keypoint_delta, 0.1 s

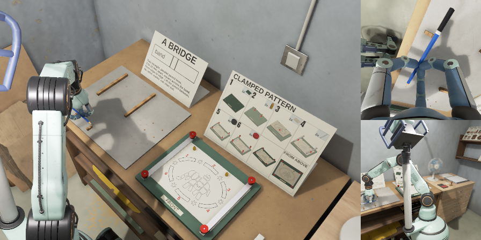R -397 1090 906, -1 100 1, 72 0 69, 1, tips 0 -14 133, 6 2 131, -5 3 131. Base. Camera 1147, 1 78 63, 100 -1 0

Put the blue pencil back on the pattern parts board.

R500520499495500499502500505t500515489i481490482m519490482 B500500500
